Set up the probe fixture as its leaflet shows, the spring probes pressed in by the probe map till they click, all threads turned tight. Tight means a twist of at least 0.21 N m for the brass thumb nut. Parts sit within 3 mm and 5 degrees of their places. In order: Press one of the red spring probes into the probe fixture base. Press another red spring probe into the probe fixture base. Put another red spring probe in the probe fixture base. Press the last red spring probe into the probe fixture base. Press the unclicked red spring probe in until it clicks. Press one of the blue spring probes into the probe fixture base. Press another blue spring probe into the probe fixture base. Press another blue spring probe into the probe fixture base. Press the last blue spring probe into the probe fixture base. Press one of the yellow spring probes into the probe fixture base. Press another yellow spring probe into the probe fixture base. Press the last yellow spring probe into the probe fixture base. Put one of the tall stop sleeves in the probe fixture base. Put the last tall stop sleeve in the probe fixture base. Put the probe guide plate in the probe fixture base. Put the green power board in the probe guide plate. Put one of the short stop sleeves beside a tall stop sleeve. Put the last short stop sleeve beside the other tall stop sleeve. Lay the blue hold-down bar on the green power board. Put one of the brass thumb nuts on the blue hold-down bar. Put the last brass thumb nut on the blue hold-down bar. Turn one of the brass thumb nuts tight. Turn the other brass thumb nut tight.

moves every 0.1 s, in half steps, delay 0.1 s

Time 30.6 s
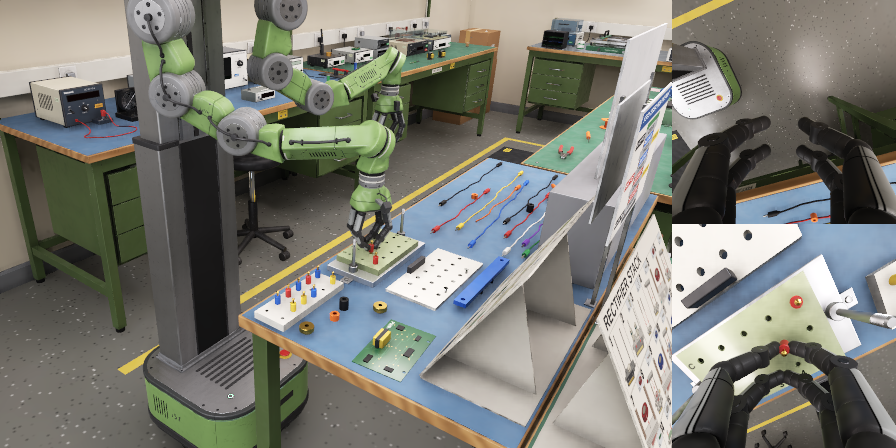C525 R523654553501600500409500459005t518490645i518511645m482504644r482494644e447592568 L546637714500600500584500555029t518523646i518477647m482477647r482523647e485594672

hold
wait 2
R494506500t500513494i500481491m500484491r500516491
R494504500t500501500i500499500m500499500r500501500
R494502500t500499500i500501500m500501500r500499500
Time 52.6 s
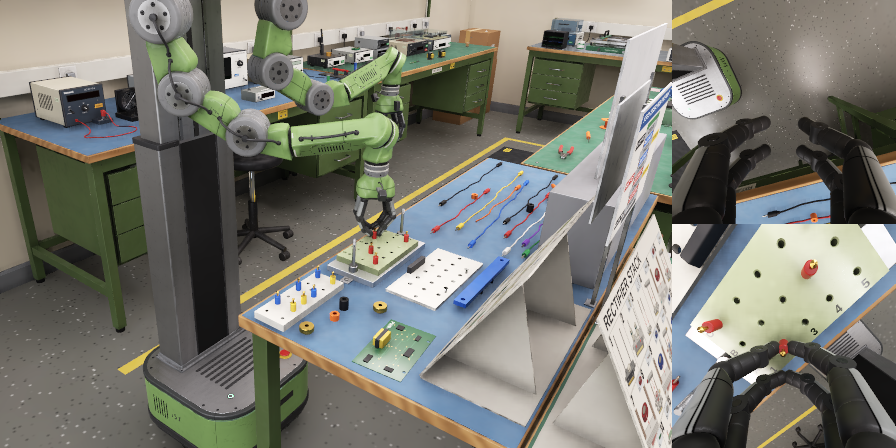C525 R527655573501600499401501484005t519489645i518510645m482506644r482496643e450595576 L546637714500600500584500555029t518523646i518477647m482477647r482523647e485594672

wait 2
R493520501503500503500
hold
R493518501t500518491i500472485m500478487r500522487
R493514501t500506497i500489496m500492496r500508496
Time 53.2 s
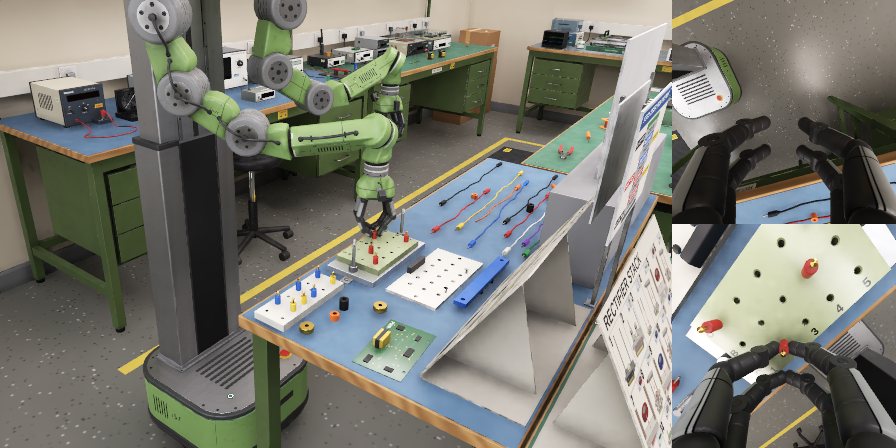C525 R527655573501600499401501485006t519489645i518511645m482506644r482496643e450595576 L546637714500600500584500555029t518523646i518477647m482477647r482523647e485594673

R493508501t500499500i500500501m500501500r500499500
R493504501t500499500i500501500m500501500r500499500
R493496501t500499500i500501500m500501500r500499500
R494476500t500499500i500502500m500501500r500498500
R492454494t500499500i500502500m500501500
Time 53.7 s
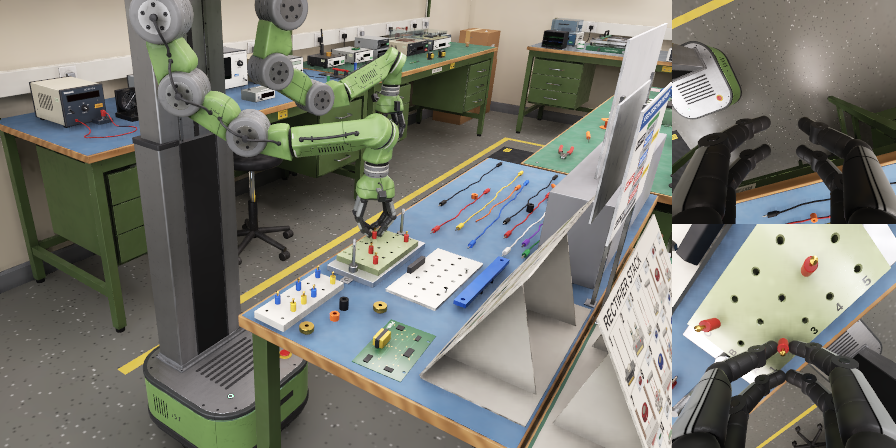C525 R527655574500600500401500484010t519486646i518513646m482509644r482494644e450595576 L547637714500600500584500555029t518523646i518477647m482477647r482523647e485594673

R479446476
R461452452i500502500m500504501r500494501
R446470430t499499501m500505502r500493502
R434488416t499498501i500502500m500506502r500492502
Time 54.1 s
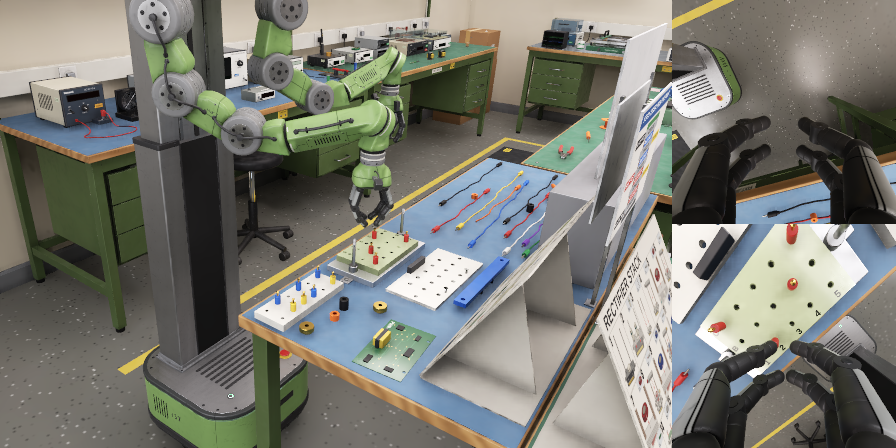C525 R523646569501600500401501484013t519486646i518515646m482510644r482492644e446594574 L546637714500600500584500555029t518523646i518477647m482477647r482523647e485594673

R430498409
R430500409
R430498409t500499500m500502500r500498501
R429500407
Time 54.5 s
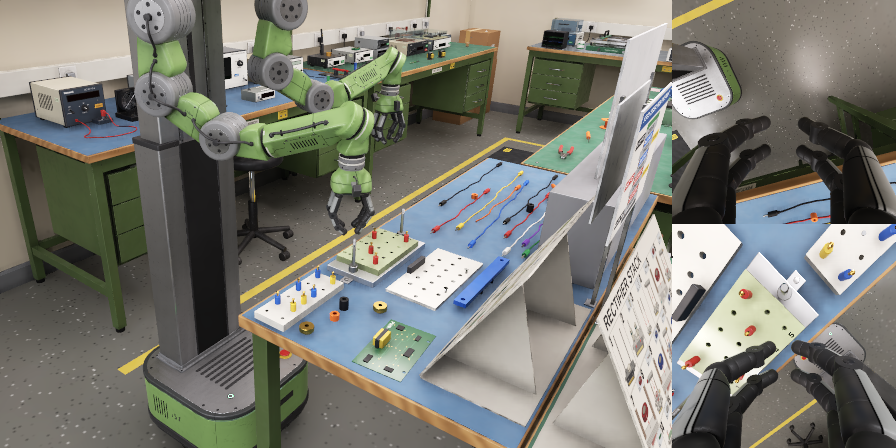C525 R510644551501600501401501484017t518484646i518516646m482515646r482485646e436596569 L546637714500600500584500555029t518523646i518477647m482477647r482523647e485594673

R429500407
R430500409
R430498409
R430500409
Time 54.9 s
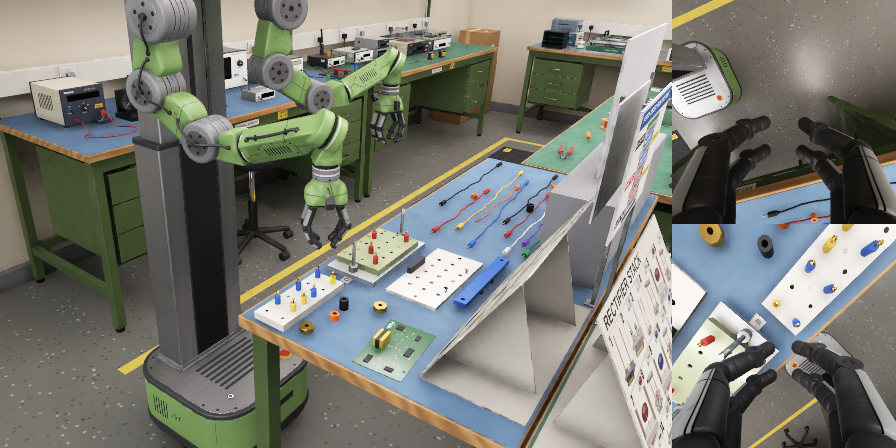C525 R495644532501600501401501484017t518483646i518516646m482517646r482483647e427596565 L546637714500600500584500555029t518523646i518477647m482477647r482523647e485594673

R430498409
R429502410
R433512414
R439528423
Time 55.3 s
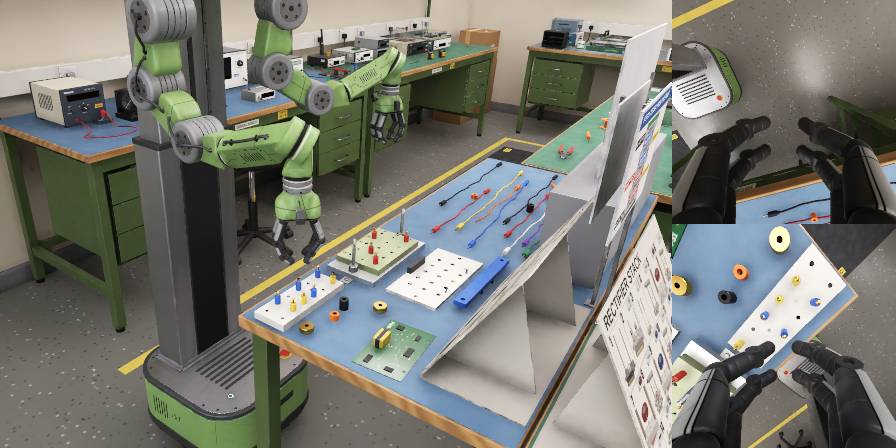C525 R481644513501600501401501484017t518483646i518516646m482517646r482483647e423595561 L546637714500600500584500555029t518523646i518477647m482477647r482523647e485594673

R462550450
R485564479
R496558496
R497542500
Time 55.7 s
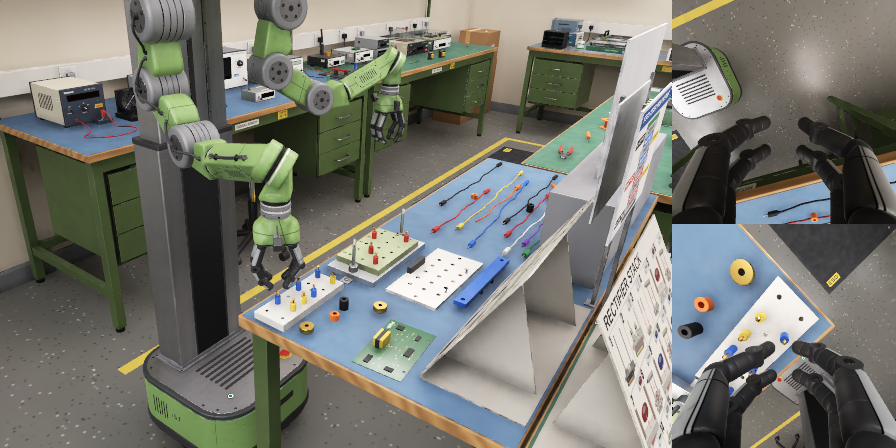C525 R473653502500600501401500484017t518483646i518517646m482517646r482483647e421598558 L546637714500600500584500555029t518523646i518477647m482477647r482523647e485594673

R499520501
hold
R499500501
hold
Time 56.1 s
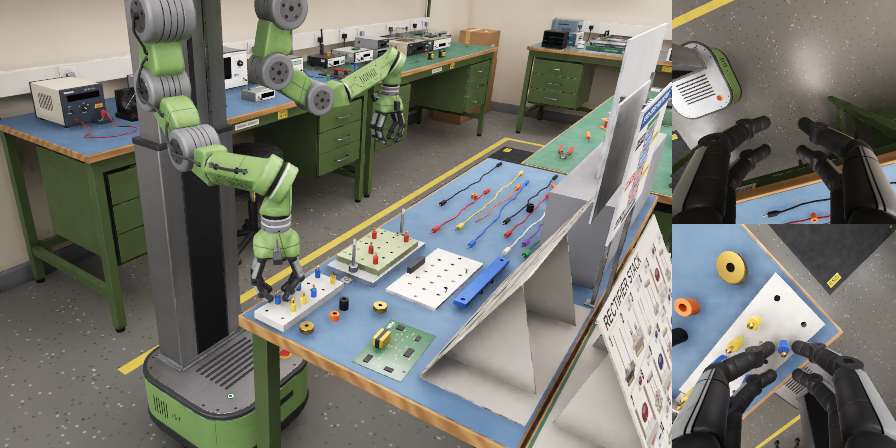C525 R473659502500600500401500484017t518483646i518517646m482517646r482483647e421600559 L546637714500600500584500555029t518523646i518477647m482477647r482523647e485594673

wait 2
Rt500505500i500496500m500496500r500505500
R497500503500498500500
Rr500505500
R497498500500500500500r500503499
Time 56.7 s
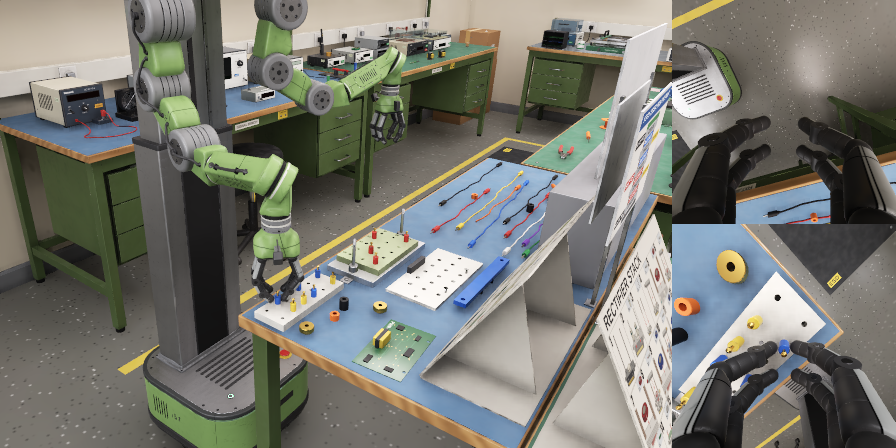C525 R473659503500600500401500484012t518487646i518514646m482514646r482486647e421600559 L546637714500600500584500555029t518523646i518477647m482477647r482523647e485594673

Rt500505498i500492497m500492497r500508497
Rt500510495i500485494m500486494r500514493
R499496501t500512494i500483492m500485492r500515492
R499488501t500512495i500483493m500488495r500512495
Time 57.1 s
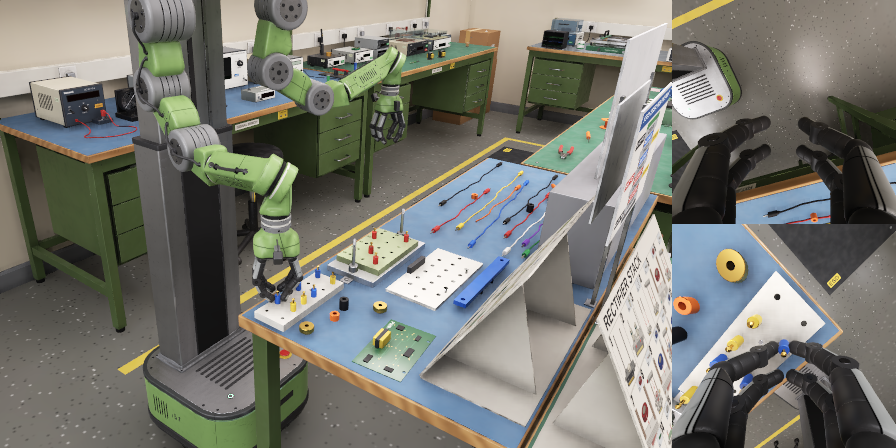C525 R473659503500600500401500484008t518488646i518512646m482507644r482494644e421600559 L546637714500600500584500555029t518523646i518477647m482477647r482523647e485594673

R497470500r500511495
R500452500
R504428507
R514414517
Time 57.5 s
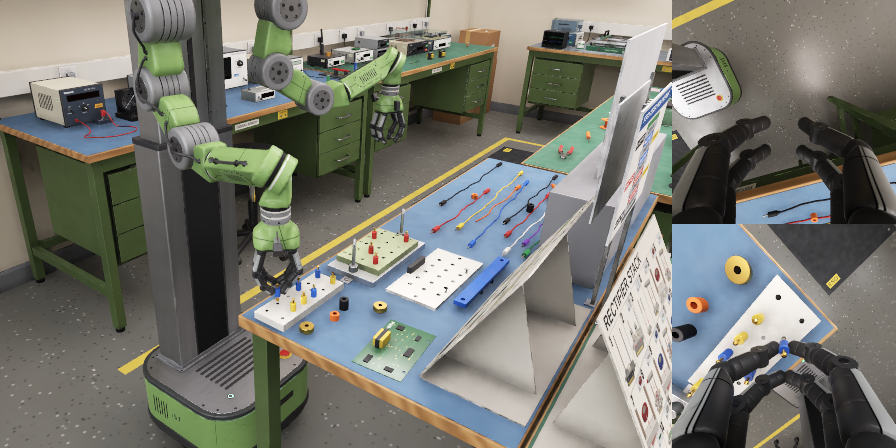C525 R473653503500600500401500484007t518489646i518512646m482506644r482495644e421598559 L546637714500600500584500555029t518523646i518477647m482477647r482523647e485594673

R535428541500498500500t500510496i500485494m500491496r500509496
R556456566500494500500i500486494m500492496
R570478580501490501500t500509496r500508496
R574490581503490500500i500487495m500493497r500507497
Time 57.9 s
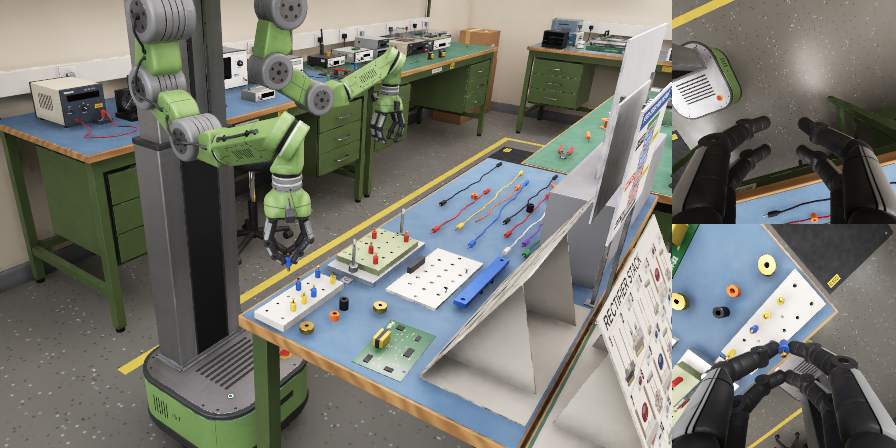C525 R480639511500600499402500482007t518489646i518512646m482506644r482495644e423593560 L546637714500600500584500555029t518523646i518477647m482477647r482523647e485594673

R574494581501492499500i500488495
R573496583501492499500m500494497
R573494583501490499500t500508496r500506497
R571494584501490499500
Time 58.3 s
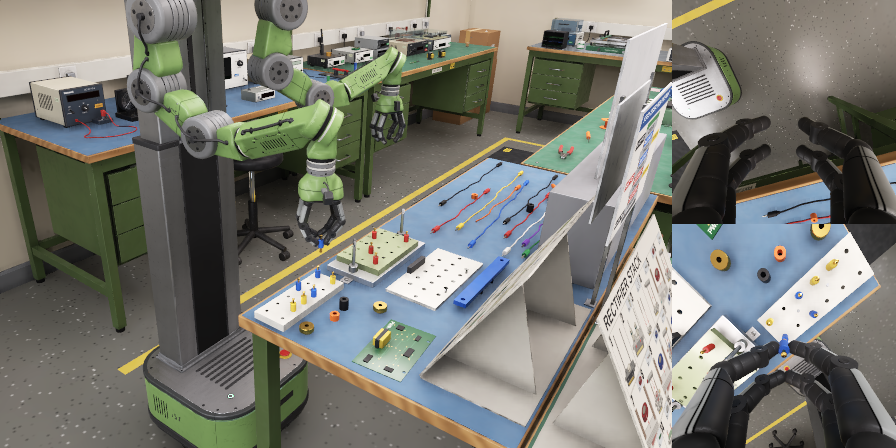C525 R496637528500600499403500476007t518489646i518512646m482506644r482495644e430593563 L547637714500600500584500555029t518523646i518477647m482477647r482523647e485594673

R573492583501492499500t500508497m500494498
R573494583501492499500t500509497i500487495m500493497r500508497
R574494581501492499500t500510496i500485494m500491496r500509496
R571494581501492499500
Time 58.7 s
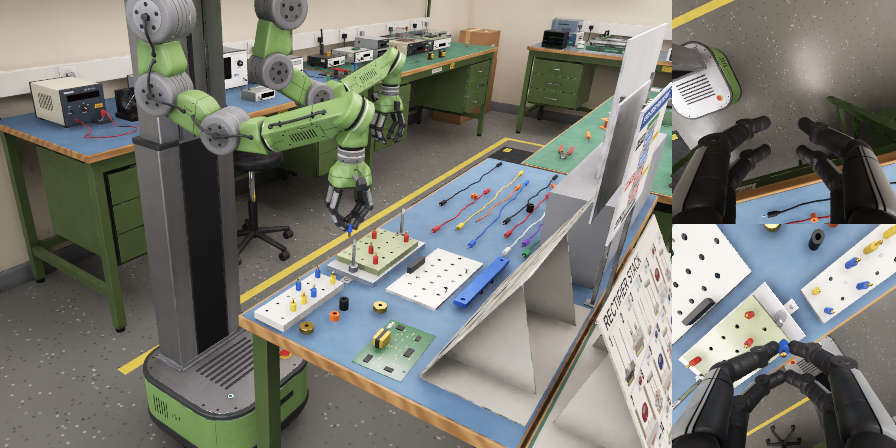C525 R512636545499600500405499469008t518489646i518512646m482507644r482495644e440591567 L546637714500600500584500555029t518523646i518477647m482477647r482523647e485594673

R571494581501492499500t500509496i500487494m500493496r500507496
R571494581500490497500t500508496i500489495m500494497r500506497
R571504581501490496500t500507497i500490496m500495498r500505498
R566518576501490496500
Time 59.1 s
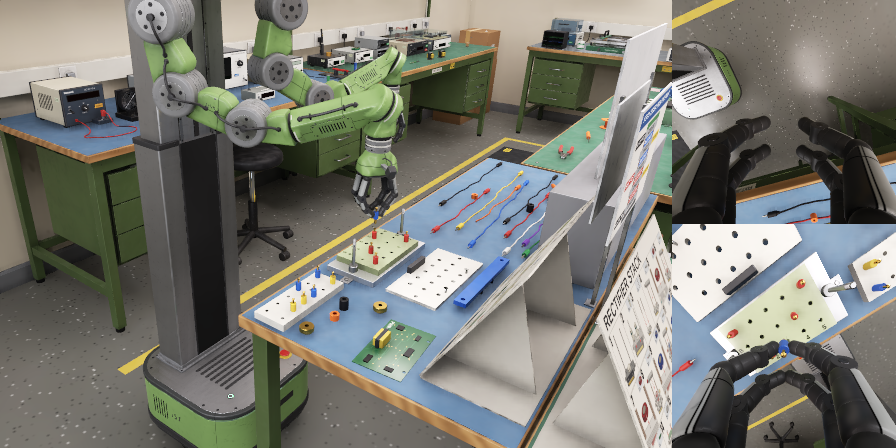C525 R526636560499600500407499464007t518489646i518512646m482507644r482495644e453587571 L547637714500600500584500555029t518523646i518477647m482477647r482523647e485594672

R548546554t500509496i500488495m500493497r500507497
R527568530
R508568511
R500546500t500508497
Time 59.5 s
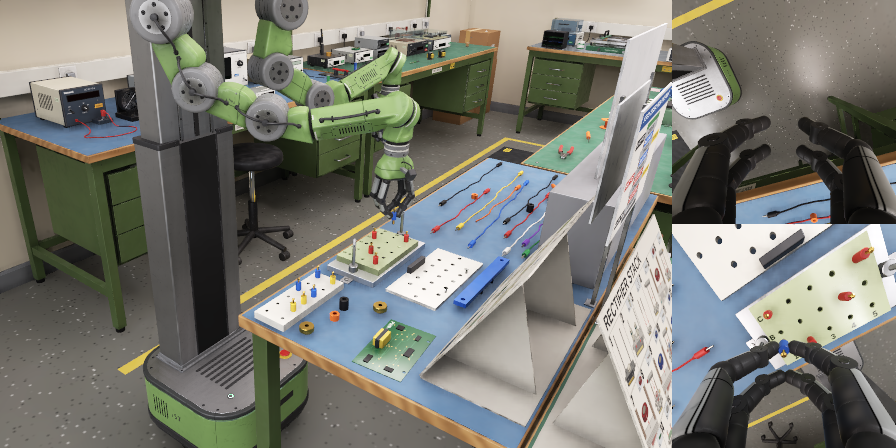C525 R538644575499600500409499459007t518489646i518512646m482507644r482495644e462585576 L547637714500600500584500555029t518523646i518477647m482477647r482523647e485594672

R496524496
hold
hold
Ri500489496m500494498r500506498
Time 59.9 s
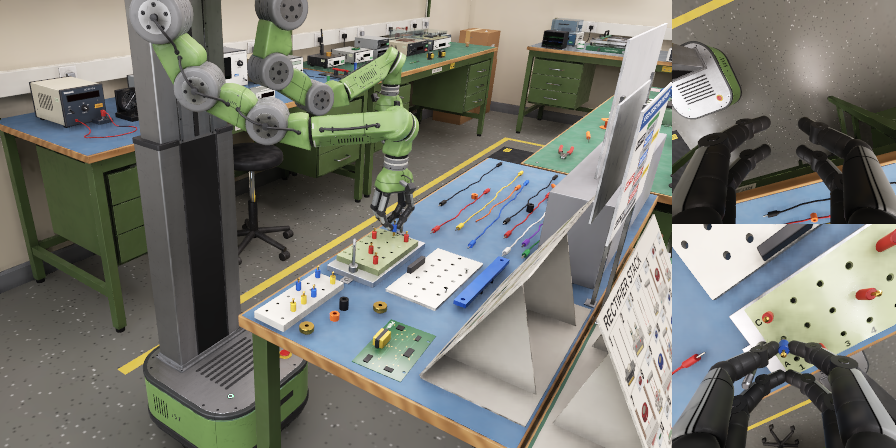C525 R539651575500600500409500459008t518488646i518512646m482507644r482495644e461587576 L546637714500600500584500555029t518523646i518477647m482477647r482523647e485594672

Rt500510496i500486494m500491496r500509496
R499500499t500518491i500475487m500480489r500520489
R499502499t500525485i500465478m500471481r500528480
R499506499t500525486
R499508499500500500500t500525486i500464478m500471481r500529481
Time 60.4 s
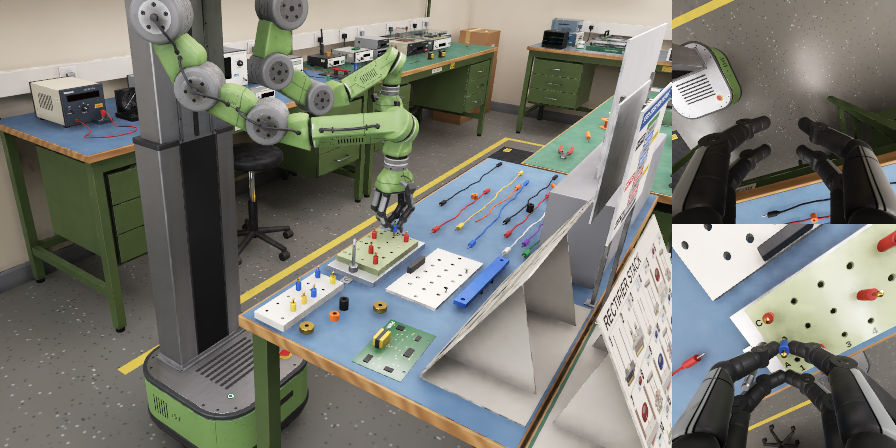C525 R539651575500600500409500459006t518490646i518511646m482506644r482496644e461587576 L547637714500600500584500555029t518523646i518477647m482477647r482523647e485594672

R499508499r500528481
R497506497
R496508499
R496512499
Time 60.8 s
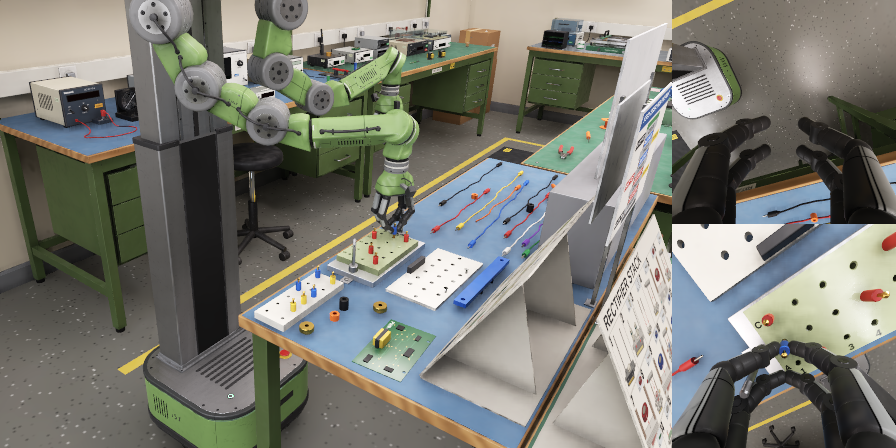C525 R539653575500600500409500459005t518490645i518511646m482506644r482496643e462587576 L546637714500600500584500555029t518523646i518477647m482477647r482523647e485594672

R494516500
R493520499
hold
hold
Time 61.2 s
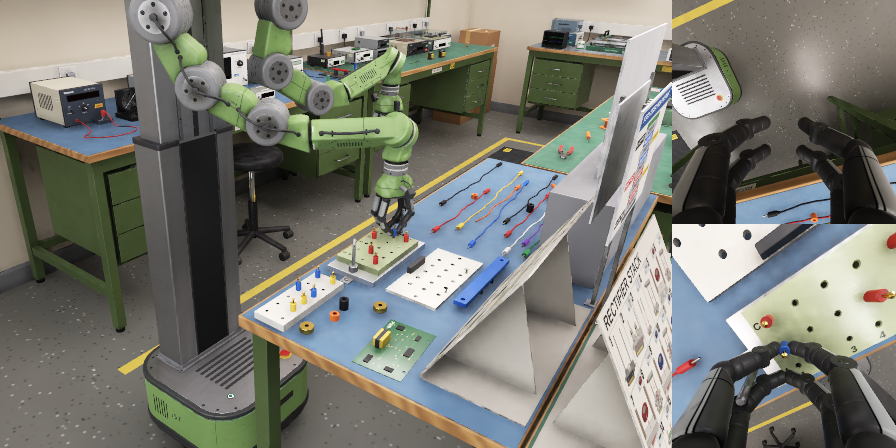C525 R539654575501600500409501459005t518490645i518511646m482506644r482496643e461588576 L546637714500600500584500555029t518523646i518477647m482477647r482523647e485594672

hold
R494508500
R494504500
R494506500
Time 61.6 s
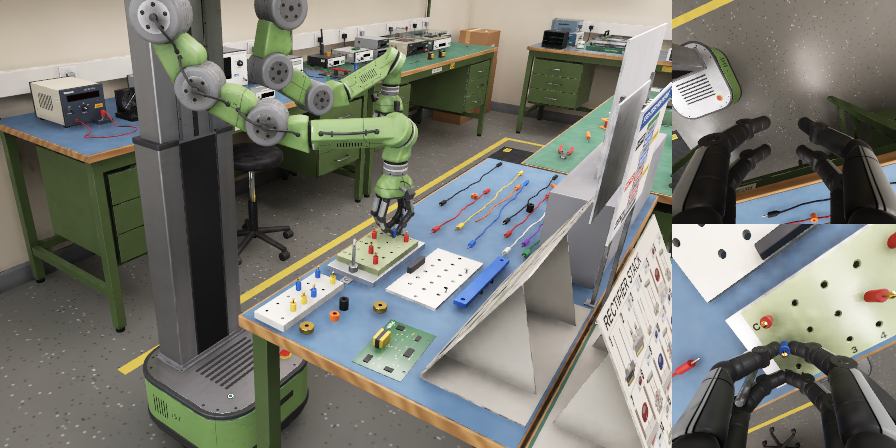C525 R539655575501600500409501459005t518490645i518511646m482506644r482496643e461588576 L546637714500600500584500555029t518523646i518477647m482477647r482523647e485594672

R494510500
R494514500
R493520501
hold
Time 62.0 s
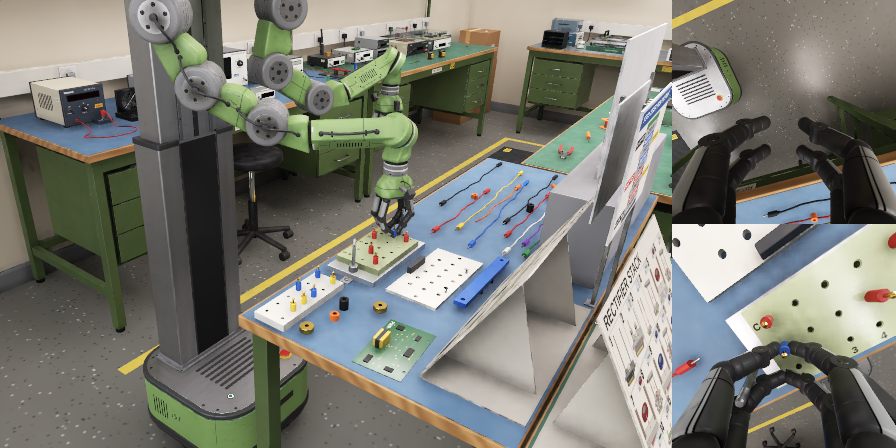C525 R539655575501600500409501459005t518490645i518511646m482506644r482496643e462588576 L546637714500600500584500555029t518523646i518477647m482477647r482523647e485594672

hold
R494512500
hold
Rt500518491i500472485m500477487r500522487
R494510500t500506497i500490496m500492496r500508496
R494506500t500499500i500500501m500501500r500499500
R494502500t500499500i500501500m500501500
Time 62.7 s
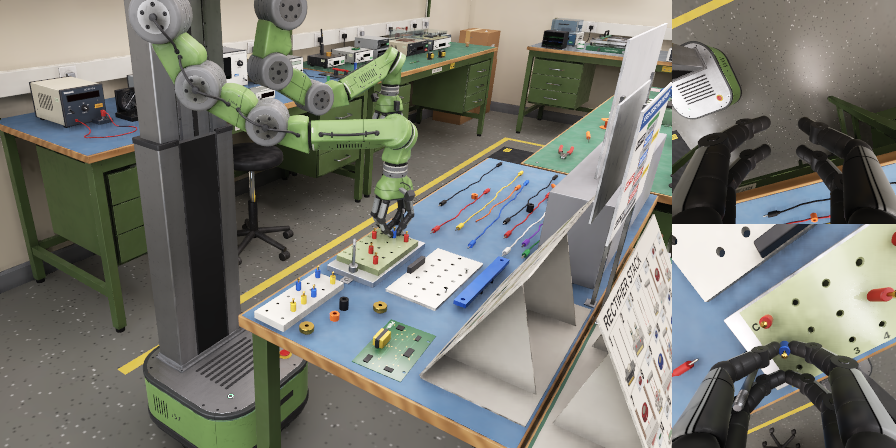C525 R539656575501600499409501459007t518490645i518512646m482506644r482495644e462588576 L546637714500600500584500555029t518523646i518477647m482477647r482523647e485594672

R494496500t500499500i500501500m500501500r500499500
R494476500t500498500i500502500m500502500r500499500
R493454499t500498500i500502500m500502500r500498500
R485430487
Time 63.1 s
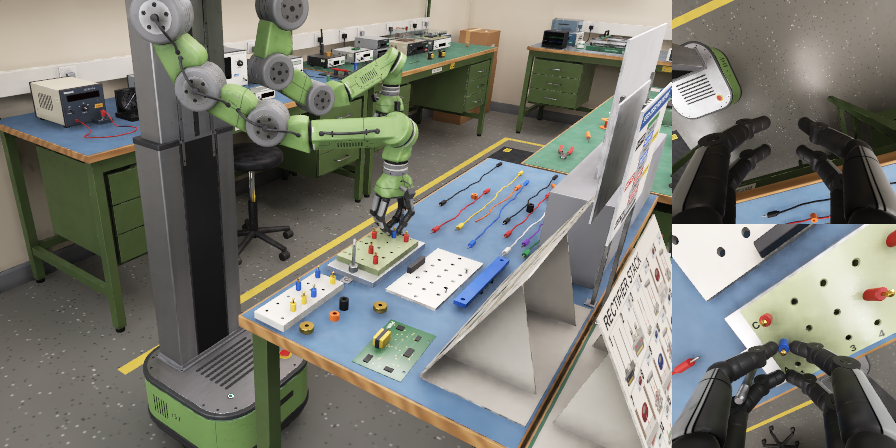C525 R539653575500600500409500459012t518486646i518514646m482509644r482493644e461588576 L547637714500600500584500555029t518523646i518477647m482477647r482523647e485594672

R469426474t500498500m500504501r500494501
R447454451i500501500m500505501r500493501
R429490433t500498501m500505502r500493502
R419510423m500504502r500495502
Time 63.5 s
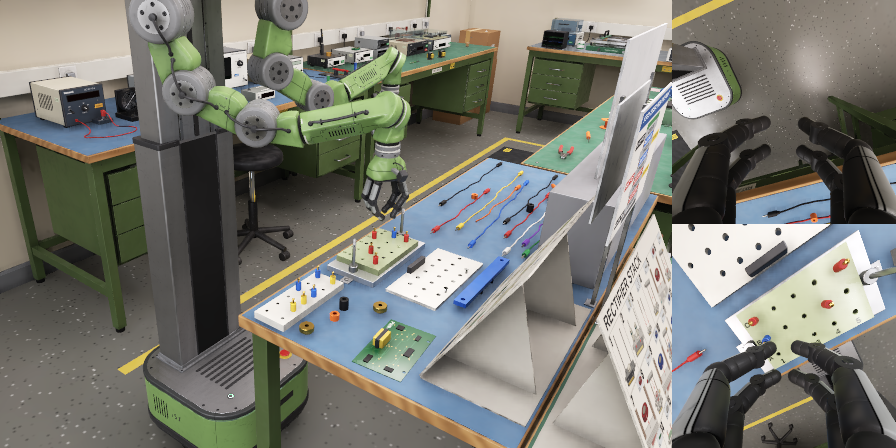C525 R533641570501600500409501459015t518485646i518516646m482512645r482489645e456588574 L546637714500600500584500555029t518523646i518477647m482477647r482523647e485594672

R419512420i500501500m500503501
R417514421
R416514420r500499500
R415514421
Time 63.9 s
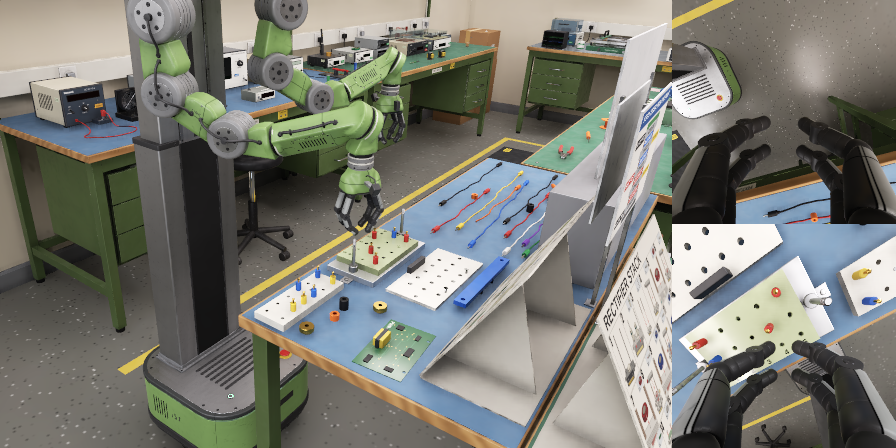C525 R515644551501600501409501459017t518483647i518517646m482516646r482484647e442594569 L546637714500600500584500555029t518523646i518477647m482477647r482523647e485594672

R417514421r500499500
R417514421
R422518426
R443538447
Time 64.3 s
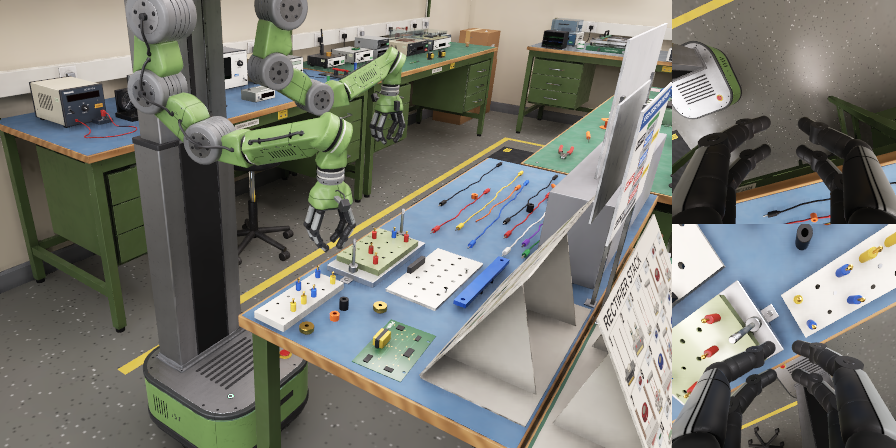C525 R498647535501600501409501459017t518483647i518517646m482517646r482483647e429597566 L546637714500600500584500555029t518523646i518477647m482477647r482523647e485594673

R468554470
R487554487
R496540496
R497520500
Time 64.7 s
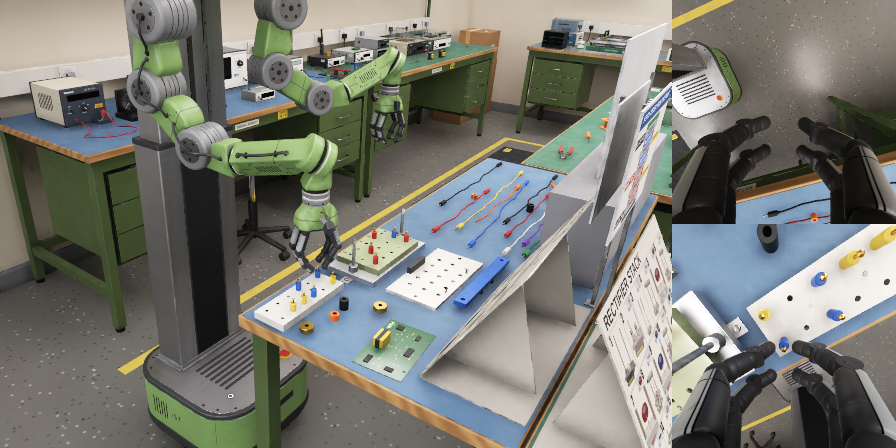C525 R492656529500600501409501459017t518483647i518517646m482517646r482483647e425600566 L546637714500600500584500555029t518523646i518477647m482477647r482523647e485594673

hold
hold
R496500501t500503500i500498500m500498500r500503500
Rt500505500i500496500m500496500r500505500
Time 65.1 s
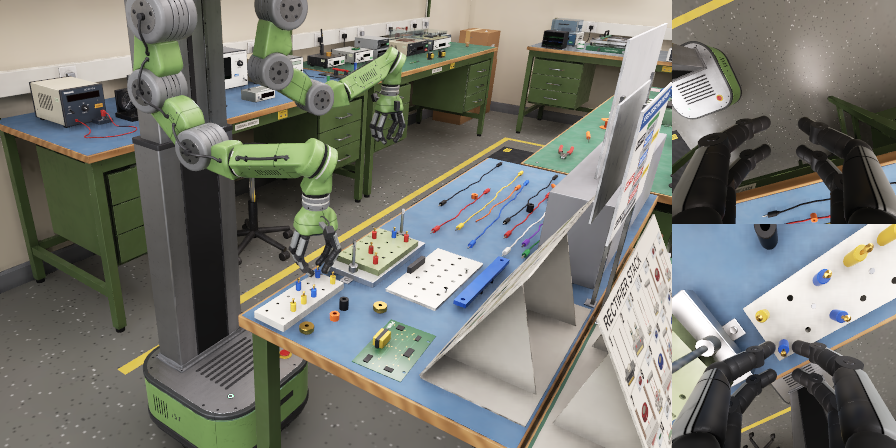C525 R492658530500600500409500459017t518484647i518517646m482517646r482483647e424601566 L546637714500600500584500555029t518523646i518477647m482477647r482523647e485594673

Rr500505500
Ri500496500m500496500
Rt500504498i500495498m500495498r500505498
R497498500t500509496i500489495m500489495r500511495
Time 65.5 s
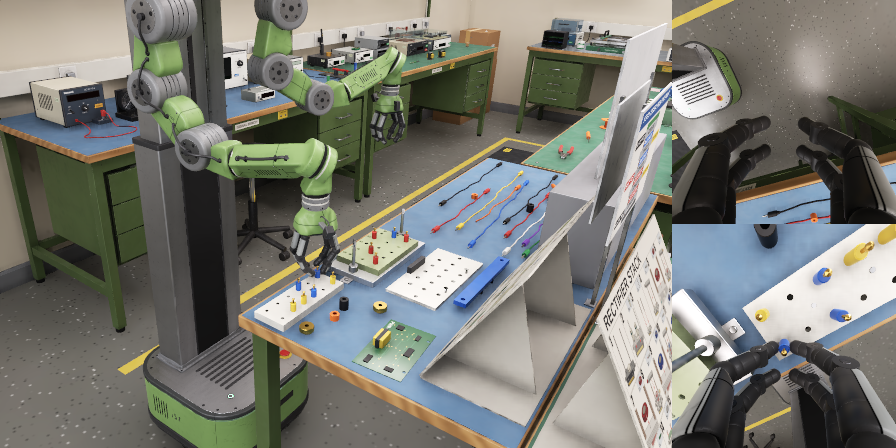C525 R492658530500600500409500459011t518488647i518514647m482513646r482488647e424601566 L547637714500600500584500555029t518523646i518477647m482477647r482523647e485594673

R497494500t500512494i500485493m500487493r500514493
R497486500t500510495i500486494m500490495r500511495
R497470500t500511496i500485494m500491497r500509496
R503456506t500511495i500484493m500491496r500510495
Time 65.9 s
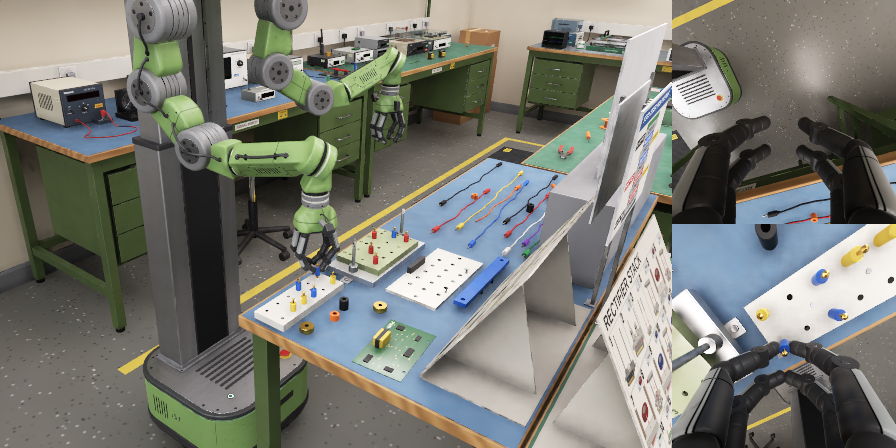C525 R492657530500600500409500459007t518489646i518512646m482506643r482494643e424601566 L546637714500600500584500555029t518523646i518477647m482477647r482523647e485594673

R521456530
R545464557i500485494r500509496
R560478576t501510496m500492497
R568490584
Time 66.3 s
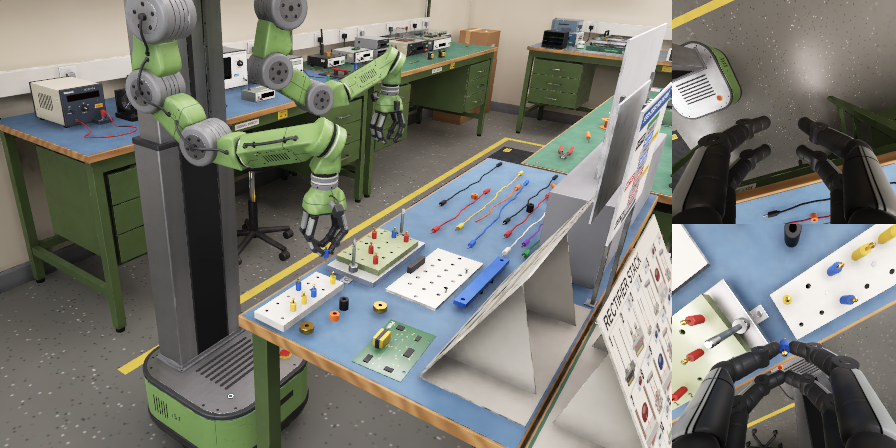C525 R498648538500600500409500459007t518490646i518513646m482506643r482494644e427598567 L546637714500600500584500555029t518523646i518477647m482477647r482523647e485594673

R570496588
R570498588t500509496i500487495m500493497r500507497
R563498584t500508496i500488495m500494497r500506497
R557498576i500489496m500495498r500505498
